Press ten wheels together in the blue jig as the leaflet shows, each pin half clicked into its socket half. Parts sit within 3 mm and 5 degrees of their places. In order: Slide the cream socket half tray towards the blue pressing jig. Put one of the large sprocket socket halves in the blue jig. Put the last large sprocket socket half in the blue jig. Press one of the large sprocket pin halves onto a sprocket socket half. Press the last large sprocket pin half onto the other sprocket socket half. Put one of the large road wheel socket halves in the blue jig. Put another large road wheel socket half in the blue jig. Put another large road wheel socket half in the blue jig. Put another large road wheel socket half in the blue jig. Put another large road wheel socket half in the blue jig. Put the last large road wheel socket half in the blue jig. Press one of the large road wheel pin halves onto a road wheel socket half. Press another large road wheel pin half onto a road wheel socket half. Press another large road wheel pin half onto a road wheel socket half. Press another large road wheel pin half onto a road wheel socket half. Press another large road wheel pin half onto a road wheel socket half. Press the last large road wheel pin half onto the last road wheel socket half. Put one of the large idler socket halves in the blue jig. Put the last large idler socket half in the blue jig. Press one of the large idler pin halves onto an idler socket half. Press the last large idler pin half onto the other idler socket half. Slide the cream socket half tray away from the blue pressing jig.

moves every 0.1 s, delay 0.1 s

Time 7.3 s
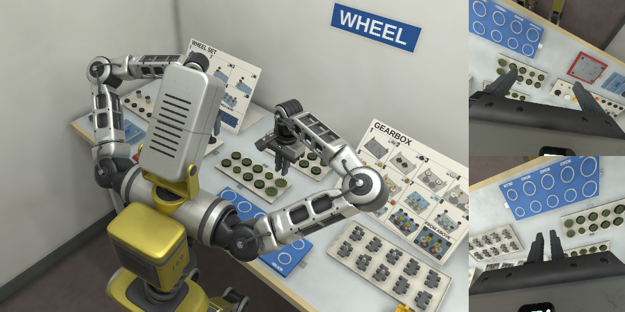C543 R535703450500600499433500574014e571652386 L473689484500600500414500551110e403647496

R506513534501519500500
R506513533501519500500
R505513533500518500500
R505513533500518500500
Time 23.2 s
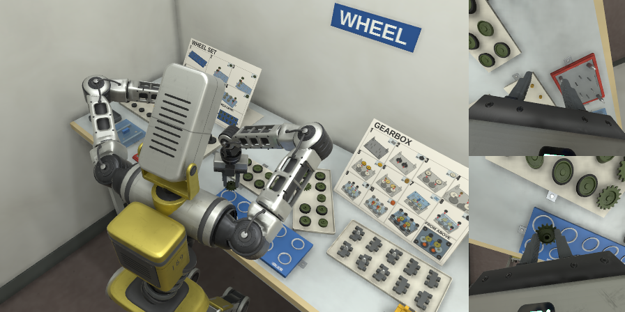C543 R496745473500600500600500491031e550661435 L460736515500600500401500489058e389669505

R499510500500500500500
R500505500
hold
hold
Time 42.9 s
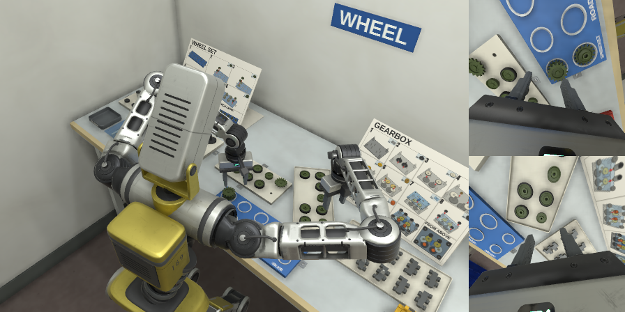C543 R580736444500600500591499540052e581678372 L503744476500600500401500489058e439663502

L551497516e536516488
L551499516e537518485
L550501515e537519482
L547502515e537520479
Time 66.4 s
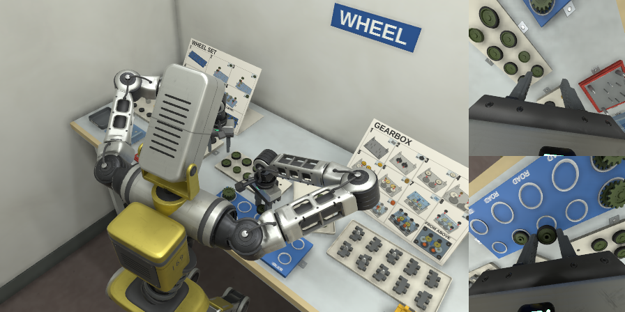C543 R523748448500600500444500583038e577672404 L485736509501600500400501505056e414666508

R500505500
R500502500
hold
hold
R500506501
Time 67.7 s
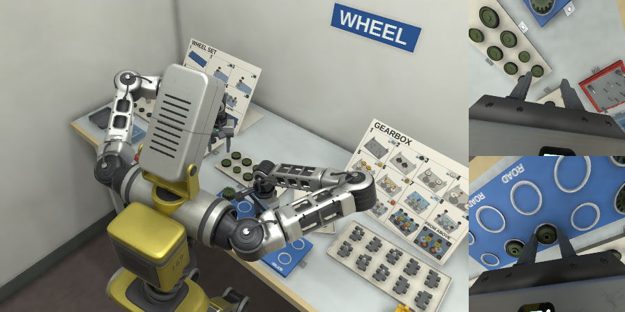C543 R523758448500600500444500583038e577678408 L485736509501600500400501505056e414666508

R500501500500500500511
hold
hold
hold
R500495500
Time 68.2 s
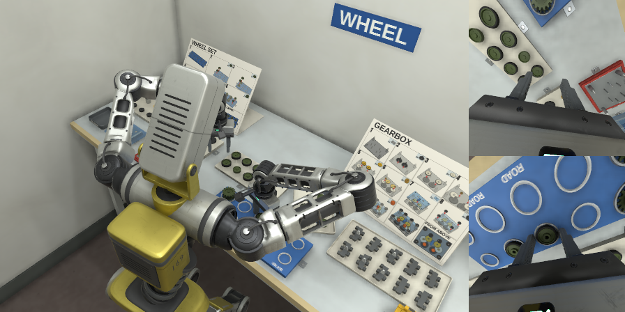C543 R523758448500600500444500583049e577678408 L485736509501600500400501505056e414666508

R500487500
R504476504500502500500
R510466509500505500500e499482488
R520467517500508500500
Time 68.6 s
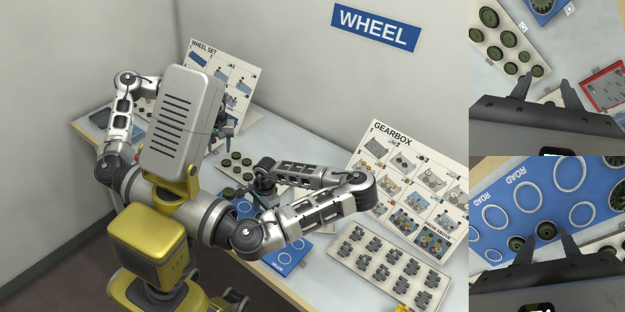C543 R524753449500600500444500583049e577675406 L485736509501600500400501505056e414666508

R530478527500509500500
R537490533500509500500
R539497534500509500500
R540500534500509500500e498503509
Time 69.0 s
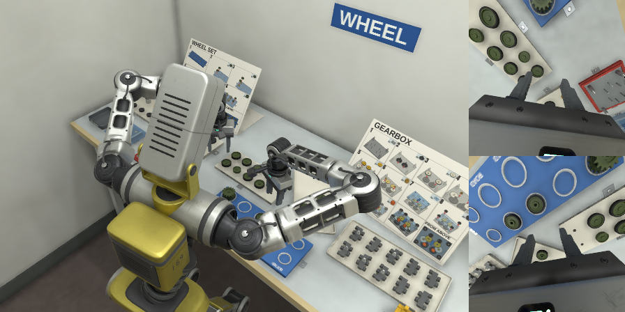C543 R535743459500600500455500589049e578672402 L485736509501600500400501505056e414665508

R540501535500509499500
R540501536500509499500
R540500535500509499500
R540500535501509499500
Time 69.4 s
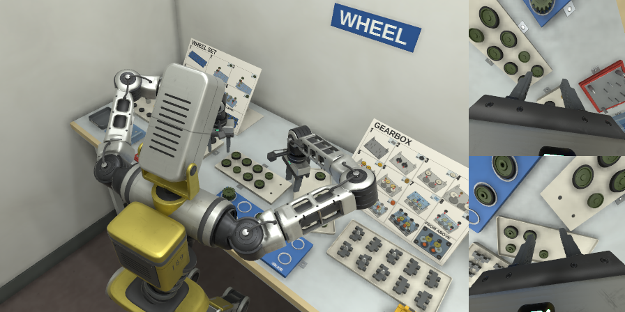C543 R552743474500600499468500595049e576674408 L485736509501600500400501505056e414665508

R540501535501509499500
R539502535500509500500
R537503534500508500500
R533507530501508499500
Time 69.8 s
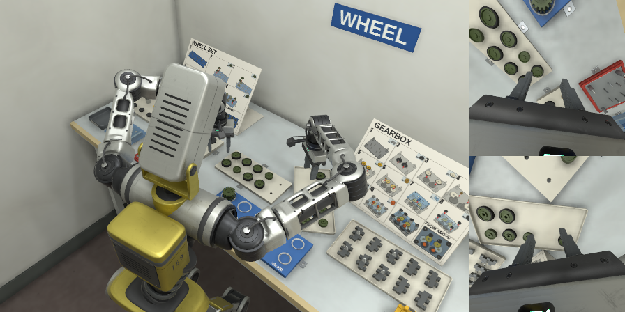C543 R570743489499600499481501598049e573678418 L485736509501600500400501505056e414665508

R527512524501507499500
R519517518501505499500
R510520511500503499500
R504518505500502499500
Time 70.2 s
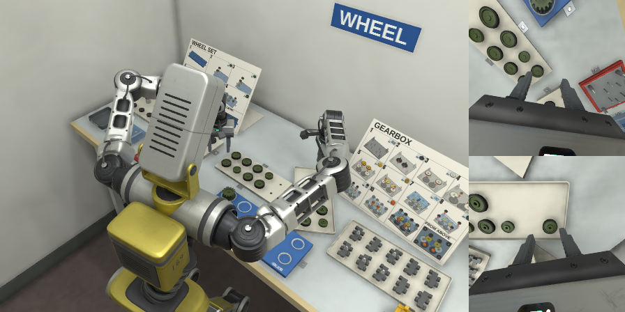C543 R581747499499600500491500600049e567685429 L485736509501600500400501505056e414665508

R501513501
R500508500
hold
hold
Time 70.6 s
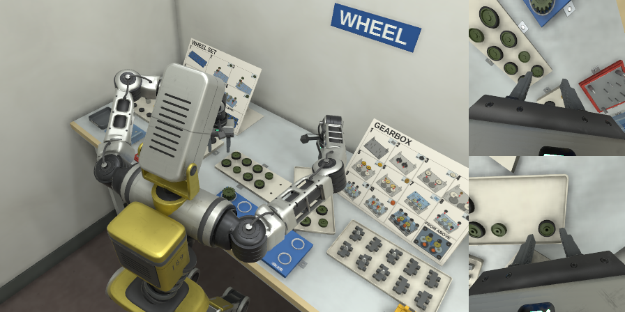C543 R582753500500600500493500600049e566688431 L485736509501600500400501505056e414665508

R500500500
hold
R500503500500500500496
R500507499
R500511499
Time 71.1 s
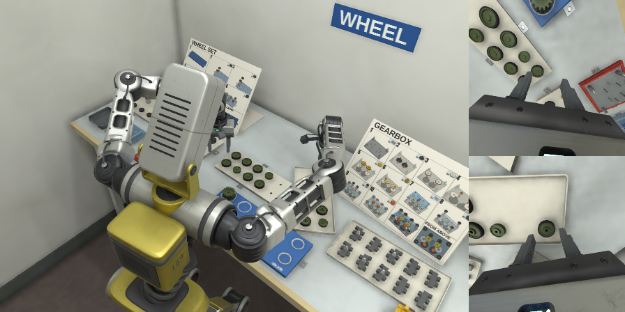C543 R582753500500600500493500600045e566688431 L485736509501600500400501505056e414665508

R500514500
R500514500
R500511500
R500507500
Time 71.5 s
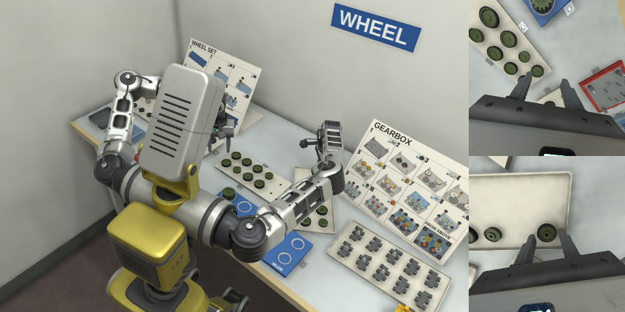C543 R582759500500600500493500600045e565691431 L485736509501600500400501505056e414665508

hold
hold
hold
R500500500500500500460
R500500500500500500460
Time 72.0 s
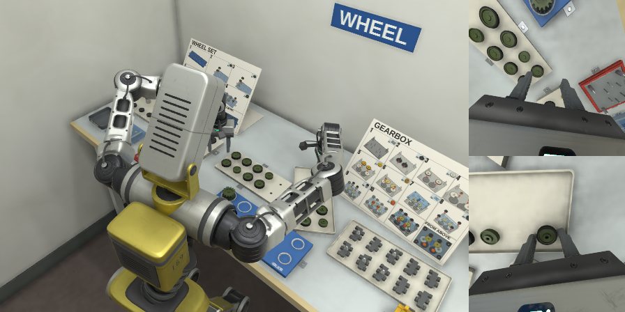C543 R582761500500600500493500600045e565692432 L485736509501600500400501505056e414665508

R500500500500500500460
R500500500500500500490
R500495500500500500490
R500486500500500500490e500489497
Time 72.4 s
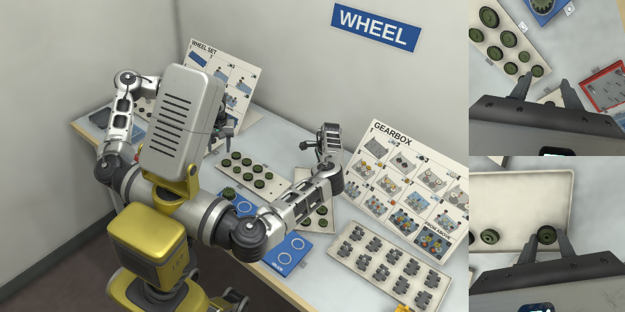C543 R582761500500600500493500600038e565692432 L485736509501600500400501505056e414665508

R497473498
R491462495
R480462489
R466473482
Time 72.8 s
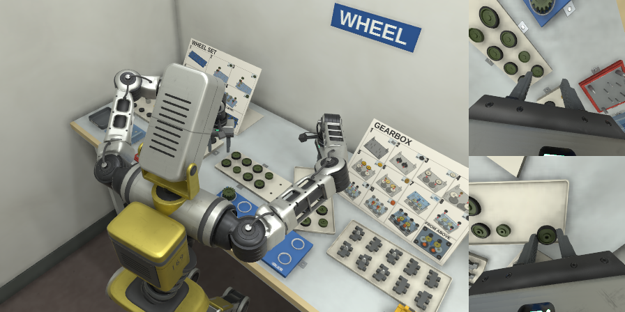C543 R580748499500600500493500600038e567685429 L485736509501600500400501505056e414665508

R456487476
R452495474e509483478
R451499474
R451501474
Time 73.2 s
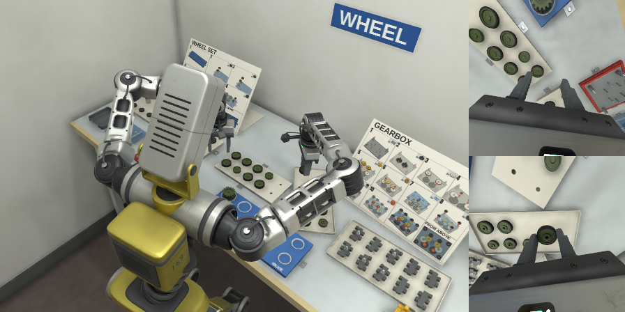C543 R561742489501600500493500600038e571676419 L485736509501600500400501505056e414666508

R451501473
R451501473
R451500474e497490498
R451500474e494489503
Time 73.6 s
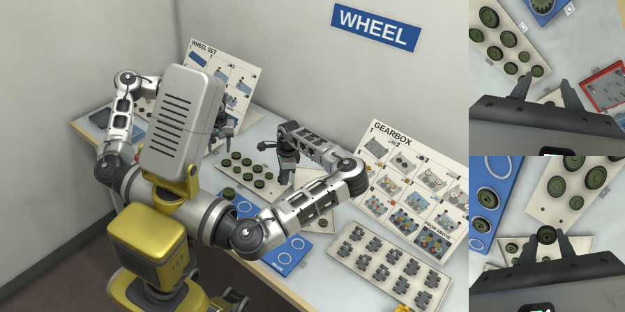C543 R540742477501600500493500600038e573672415 L485736509501600500400501505056e414666508

R452501474e493490506
R453501475e491490509
R457502477
R462504480
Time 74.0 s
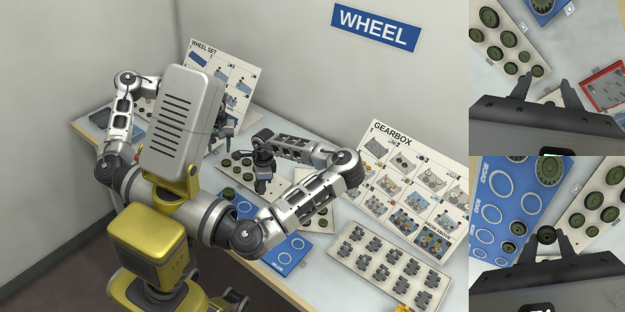C543 R520743466500600500493500600038e569667417 L485736509501600500400501505056e414666508

R471508485
R482514491
R491515495
R497512498
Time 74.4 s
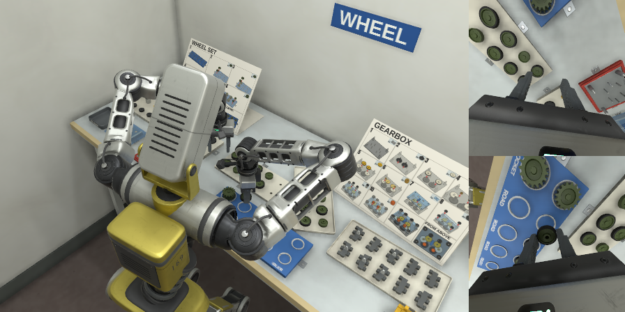C543 R509747461500600500493500600038e565667423 L485736509501600500400501505056e414666508

R499508500
hold
hold
hold
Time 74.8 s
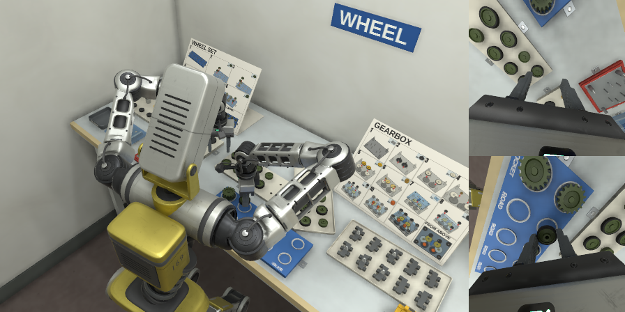C543 R509750460500600500493500600038e565668424 L485736509501600500400501505056e414666508

R500505500
R500511501501500500500
R500515501
R500516500
R500514500
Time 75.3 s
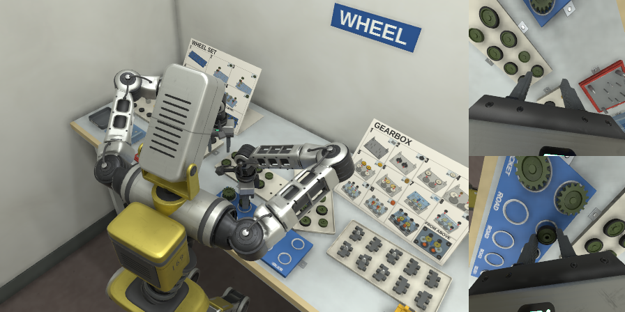C543 R509754461500600500493500600038e565670426 L485736509501600500400501505056e414666508

R500510500
R500505500
hold
hold
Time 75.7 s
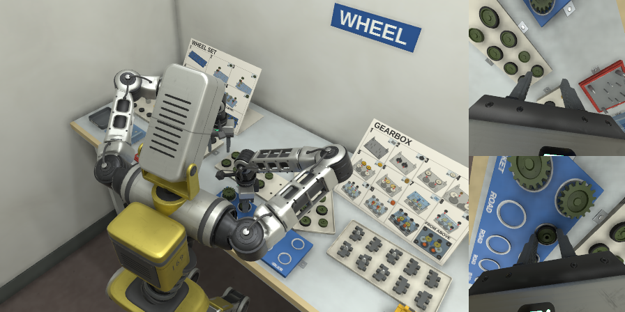C543 R509758461500600501493499600038e565673427 L485736509501600500400501505056e414666508

R500501500500500500513
hold
hold
hold
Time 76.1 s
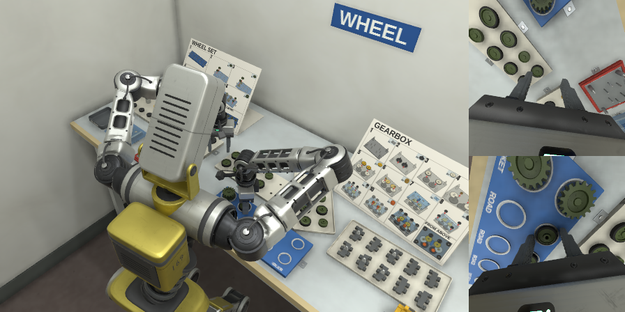C543 R509758461500600501493499600051e565673427 L485736509501600500400501505056e414666508

R500495499
R500488500e498490497
R500476500
R500463500
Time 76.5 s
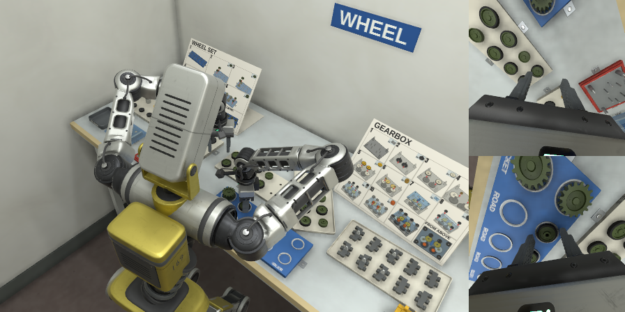C543 R509755461500600501493499600051e565671426 L485736509501600500400501505056e414666508

R500460500
R500469500
R500482500
R500492500
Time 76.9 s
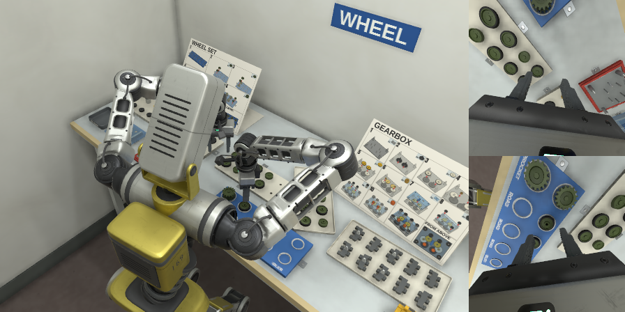C543 R509740461500600501493499600051e565664421 L485736509501600500400501505056e414666508

hold
hold
hold
B500500496
B500500484
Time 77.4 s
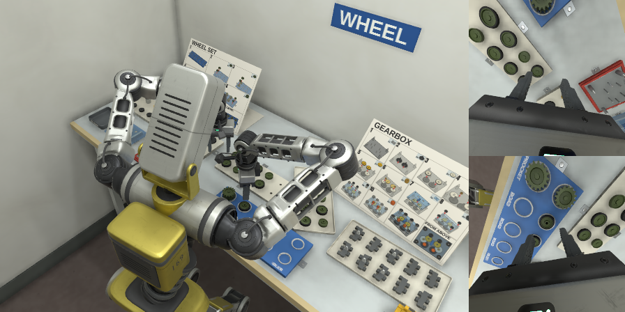C543 R509739461500600501493499600051e565663421 L485736509501600500400501505056e414666508

B500500468
L501500499 B500500452
B500500441
R501500499 L501500500 B500500434
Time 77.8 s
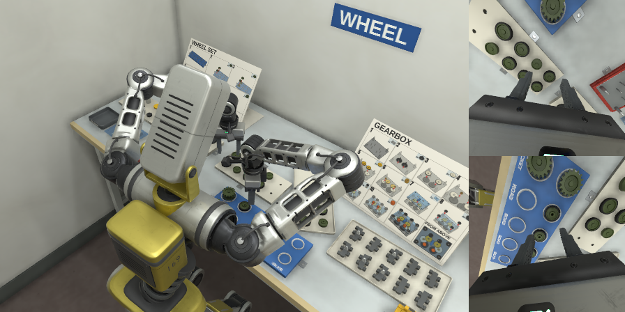C543 R515739454500600501504499600051e567663411 L497736505501600500401501516056e424666511

L501500500 B500500431
B500500433
B500500440
B500500452
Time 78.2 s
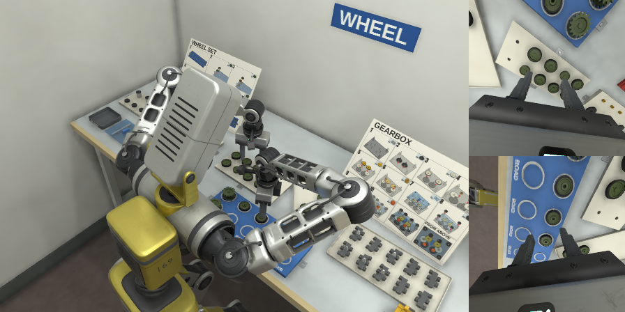C543 R525739441500600501524499597051e567664388 L517736494500600500406500535056e447666515

B500500467
R499500501 L499500501 B500500484
hold
L499500501
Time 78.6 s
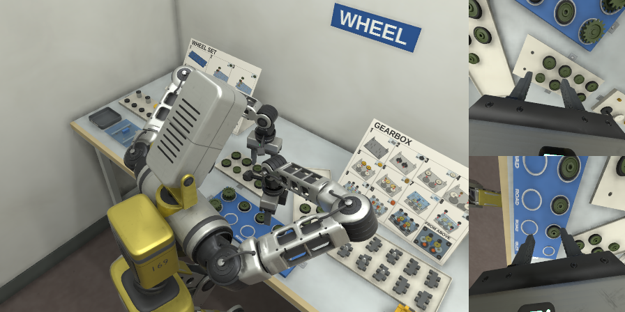C543 R528739435500600501532499595051e565664376 L525736488500600500410500543056e459666515

hold
hold
R505501502500502500500 L499503507500497500493
R511501504500505500500 L498506516500493500500
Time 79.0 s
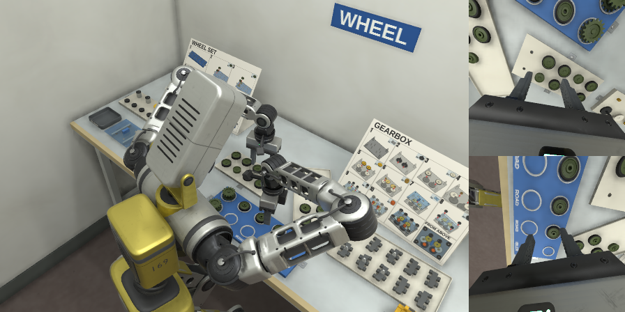C543 R528739435500600501532499595051e565664377 L524736489501600500409501542056e459666516

R521502507500509500500 L496511527500489500500
R529503510500513500500 L495515535500486500500
R535504512500516500500 L496517534500486500500
R537504513500517500500 L497518528500488501500
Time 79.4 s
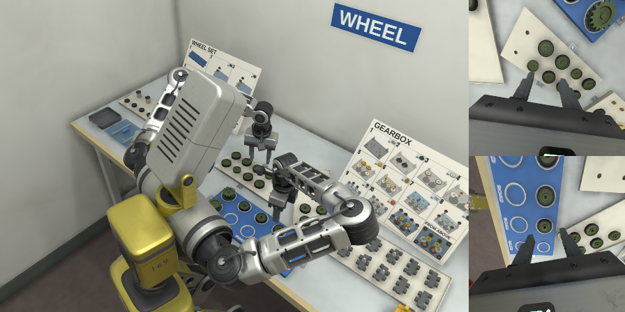C543 R538740439500600501546499589051e566665375 L523741501501600500403501526049e455669518

R537505512500516500500 L498519517500491501500
R535507512500515500500e501505504 L499518508500494500500e501505501
R531509511500514500500 L500514503
R526511509500513500500 L500508501
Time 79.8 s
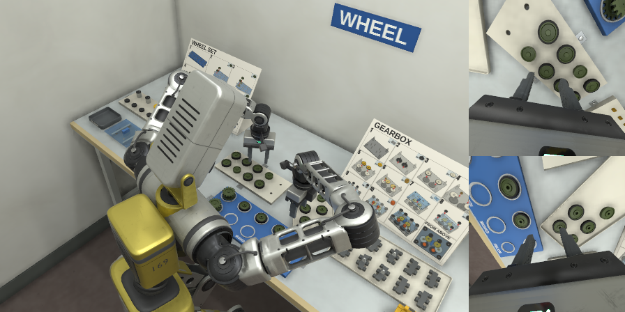C543 R553743444500600500566500575051e567669375 L522749507500600500401500514049e454673520

R519515506500511499500 L500504500
R512517504500509499500
R505516503500506500500
R502513501
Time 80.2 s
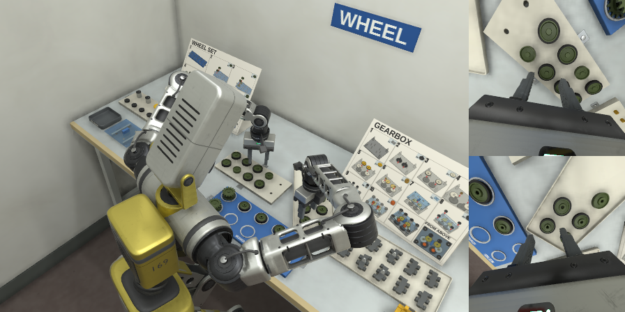C543 R561749447500600500577500564051e568672378 L522750508500600500401500514049e454674520

R500509500
R500506500
R500503500
R500501500
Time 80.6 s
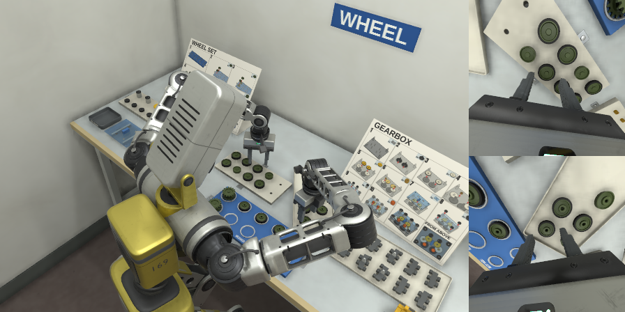C543 R561753447500600500577500563051e568674379 L522750508500600500401500515049e454674520

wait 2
R499505500
R499510499
R500513499
R500514500
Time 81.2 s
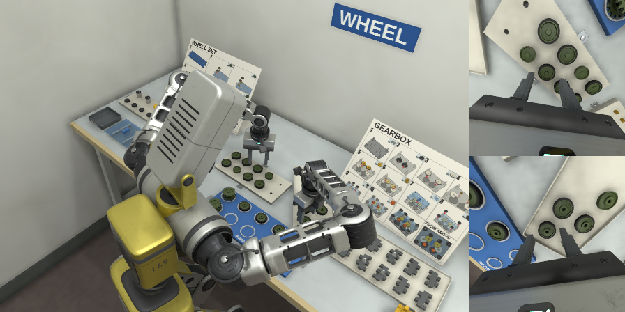C543 R560755447500600500577500563051e568676379 L522750507500600500401500515049e454674520

R500513500
R500509500
R500505500
hold
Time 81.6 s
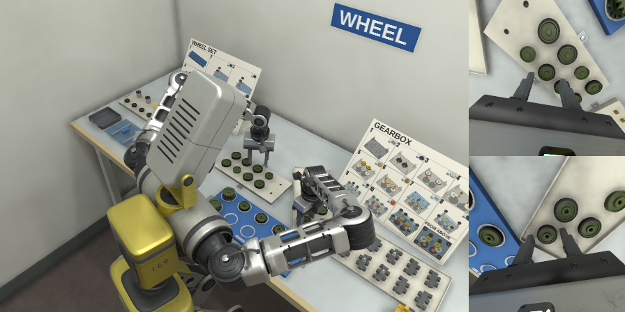C543 R560760447500600500577500563051e569678380 L522750507500600500401500515049e454674520

hold
hold
R500499500500500499460
R500499500500500499460
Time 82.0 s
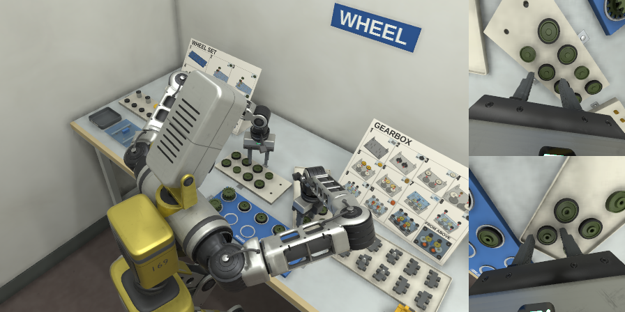C543 R560761447500600500577500563050e569678380 L522750507500600500401500515049e454674520

R500500500500500500461
hold
R500496500
R500488500
R498476500e497485496
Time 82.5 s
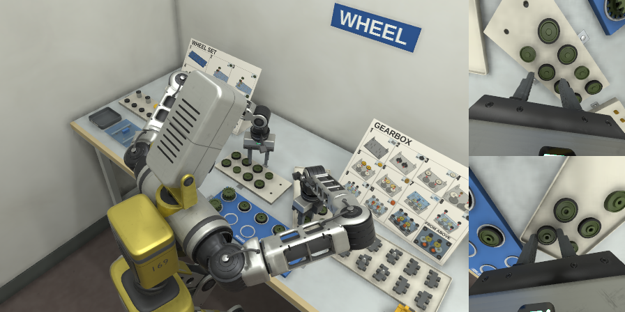C543 R561759447500600500577500563039e569678380 L522750508500600500401500515049e454674520

R494464500
R482462500
R466472500
R455484501
